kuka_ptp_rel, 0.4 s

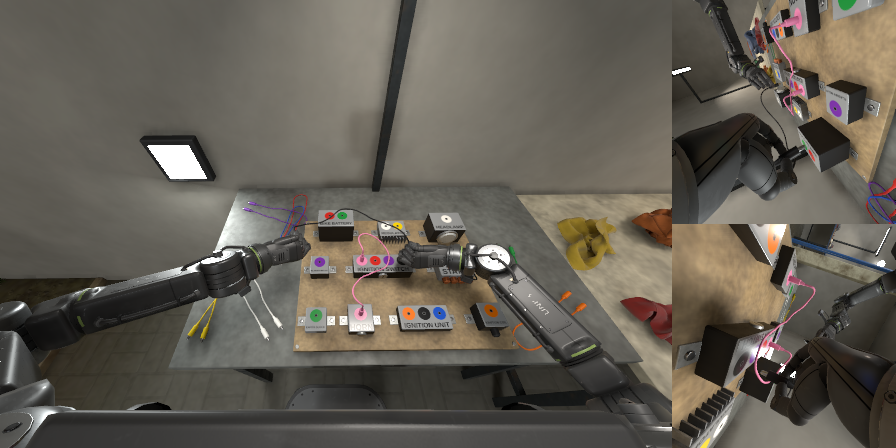R joints 2 48 -16 103 -68 48 32, 480 -191 95, 81 42 -42, -45 89 2, 1, tips 15 29 90, 15 48 91, 6 37 53, -9 35 47, -18 35 42. L joints 41 61 -73 129 2 -26 -15, 471 102 149, 89 -7 -44, 8 100 1, 0, tips 15 -30 90, 15 -48 92, 5 -38 53, -8 -36 47, -18 -35 43. Torso joints 820. Base. Head 0 50. Camera 130 0 621, 64 0 -77, 0 -100 0

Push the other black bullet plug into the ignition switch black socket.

R: GRIP(0.0)
L: GRIP(0.0)
